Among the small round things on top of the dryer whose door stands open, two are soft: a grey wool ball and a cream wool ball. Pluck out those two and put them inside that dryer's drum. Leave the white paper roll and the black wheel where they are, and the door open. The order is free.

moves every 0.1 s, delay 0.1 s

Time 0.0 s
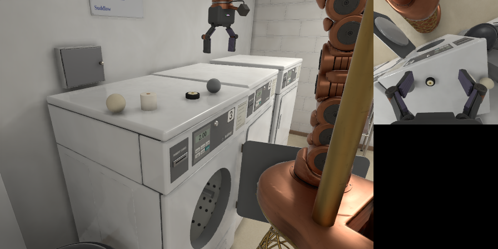C523 R523520452500600500418500443096e575462426

hold
R492502502500503502500
R480504504499508505500
R469506506498512507500
R463507507497515508500
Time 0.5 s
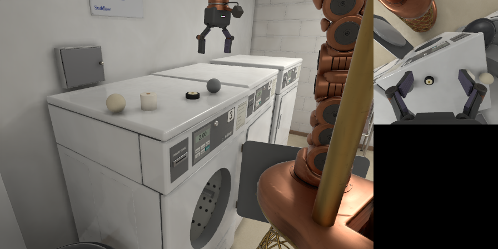C523 R516522454494600499413495452096e571463428

R460507507496517508500
R458507507496518508500
R458507507496518508500
R459506506495518507500
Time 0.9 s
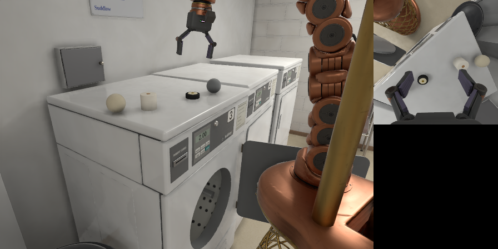C523 R501524456485599496405485473096e564465433

R459507506494518507500
R458509506494518507500
R460509505494518506500
R461510504493518505500
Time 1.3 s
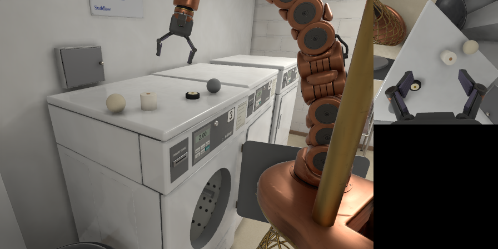C523 R483527459475597493403475500096e553470438

R461511504493518505500
R462512502493518505500
R463515501492518504500
R464517500492518503500
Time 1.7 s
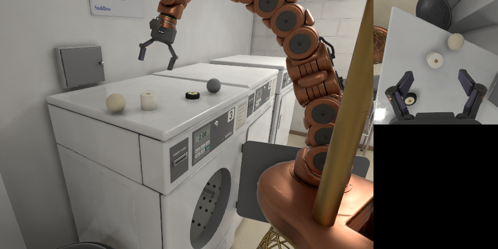C523 R467533460468594491408472527096e542476443

R465518499492518503500
R465522497491517502500
R467524494490517502500
R470527492490517501500
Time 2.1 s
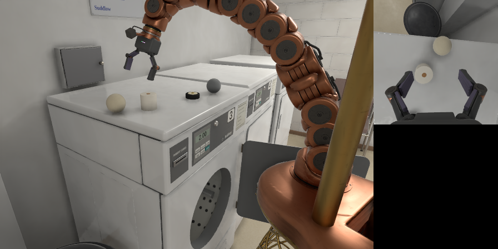C523 R452541460464592487419475553096e532484447

R474528491491515499500
R478525493492513499500
R486517494495509500500
R495508497498504500500
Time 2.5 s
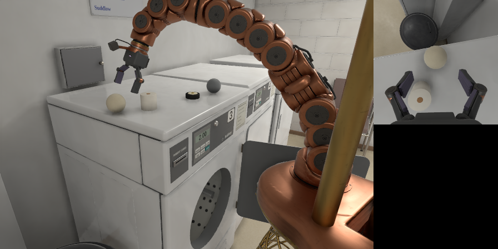C523 R441552456462591484432484572096e522493448

hold
hold
R499501499499501500500
R494507495497507499500
R489513491495513499490
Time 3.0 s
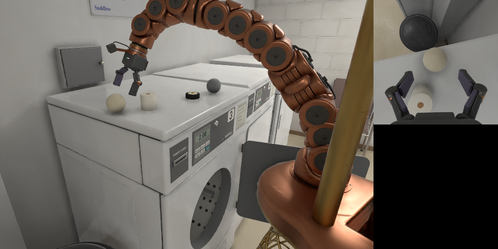C523 R441553456461591483434486574096e521493448

R488518491494516499500
R489518494494517499500
R490518495494518499500
R490517496494517500460
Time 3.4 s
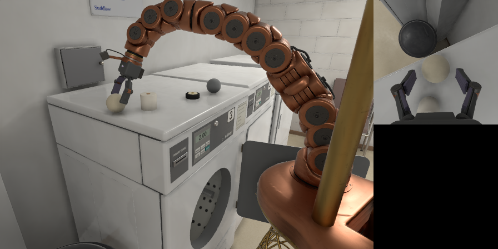C523 R436561452460590485453494588086e517497445

R493514498495513501460
R497511499497509501460
R499505500499505500465
R500501500500502500500
